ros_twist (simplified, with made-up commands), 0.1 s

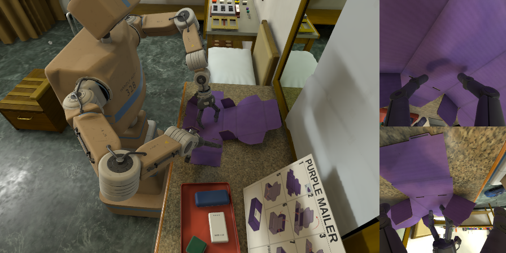R 391 -159 52, 14 65 -75, -97 25 4, 126, tips 0 -102 126, 0 102 129. L 443 -40 34, 20 -23 -95, 77 64 0, 59, tips 0 38 146, 0 -37 146. Base. Camera 411 -737 785, -6 66 -75, 100 9 0

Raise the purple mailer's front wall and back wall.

right_twist: {linear: {x: 0.018, y: 0.032, z: -0.058}, angular: {x: 0.01, y: 0.00, z: 0.09}}
right_gripper: {position: 0.126}
right_thumb: {thumb_x: 0.000, thumb_y: 0.000, thumb_z: 0.000}
right_index: {index_x: 0.000, index_y: 0.000, index_z: 0.000}
left_twist: {linear: {x: 0.000, y: 0.009, z: -0.018}, angular: {x: 0.00, y: 0.00, z: 0.00}}
left_gripper: {position: 0.059}
left_thumb: {thumb_x: 0.000, thumb_y: 0.000, thumb_z: 0.000}
left_index: {index_x: 0.000, index_y: 0.000, index_z: 0.000}
cmd_vel: {linear: {x: 0.000, y: 0.000}, angular: {z: 0.00}}
